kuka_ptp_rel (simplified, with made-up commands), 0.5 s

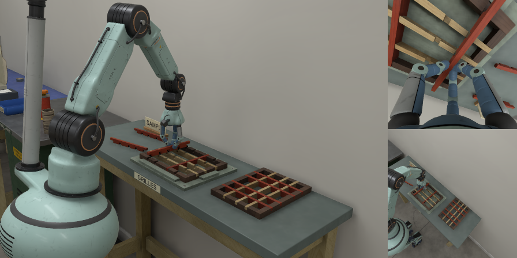R joints -17 23 109 -4 42 -72, 425 128 55, -2 -2 -100, -4 100 -2, 3, tips 0 -14 145, 4 5 145, -6 5 144. Torso joints 274. Base. Camera -508 -1046 633, 63 71 -32, 75 -66 3

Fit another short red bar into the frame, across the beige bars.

PTP_REL {A1 0.63, A2 1.20, A3 0.65, A4 1.53, A5 -2.31, A6 -2.15}
GRIP(37.1)
